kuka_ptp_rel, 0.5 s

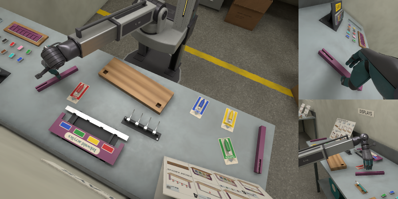R joints 7 103 200 -37 -103 87, 699 -195 64, 1 1 -100, -22 -98 -1, 38, tips 15 21 122, 21 74 123, 4 74 123, -12 75 120, -28 76 107. Torso joints 437. Base. Camera 935 445 820, -42 -19 -89, -50 87 5

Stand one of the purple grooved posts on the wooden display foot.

PTP_REL {A1 1.15, A2 -0.95, A3 11.9, A4 -0.12, A5 -0.86, A6 2.83}
GRIP(38.3)
